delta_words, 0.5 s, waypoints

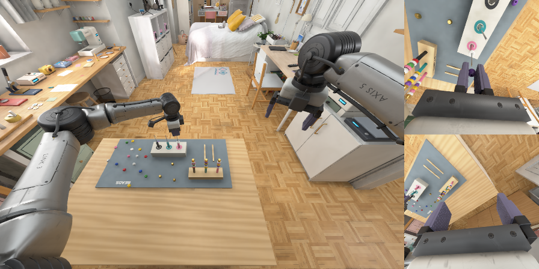R 256 270 308, 0 100 0, 85 0 -53, 94. L -136 512 471, 0 100 0, -21 0 98, 15. Base. Camera 701, 0 75 66, 100 0 0

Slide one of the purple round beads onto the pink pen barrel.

R right 0 L down 13 tipaway 0 close 4 B500500500
